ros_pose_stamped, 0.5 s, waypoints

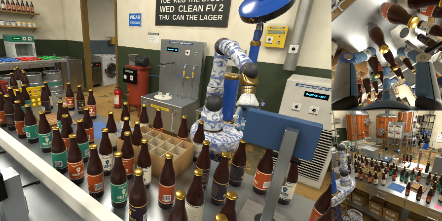R 385 289 273, 36 20 -91, 78 46 42, 56, tips 0 -36 146, 31 18 147, -31 18 147. Base. Camera 1250 480 632, -77 -54 -34, -59 80 5
pose: {position: {x: 0.3846, y: 0.2886, z: 0.2731}, orientation: {x: 0.486, y: 0.847, z: 0.183, w: 0.110}}
gripper: {position: 0.0563}
thumb: {thumb_x: 0.0000, thumb_y: -0.0364, thumb_z: 0.1461}
index: {index_x: 0.0311, index_y: 0.0180, index_z: 0.1466}
middle: {middle_x: -0.0314, middle_y: 0.0181, middle_z: 0.1465}
base: {forward: 0.0000, left: 0.0000, turn_left: 0.000}

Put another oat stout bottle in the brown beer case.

pose: {position: {x: 0.3948, y: 0.2937, z: 0.2214}, orientation: {x: 0.486, y: 0.847, z: 0.184, w: 0.109}}
gripper: {position: 0.0417}
thumb: {thumb_x: 0.0000, thumb_y: -0.0290, thumb_z: 0.1461}
index: {index_x: 0.0240, index_y: 0.0139, index_z: 0.1466}
middle: {middle_x: -0.0244, middle_y: 0.0145, middle_z: 0.1465}
base: {forward: 0.0000, left: 0.0001, turn_left: 0.000}
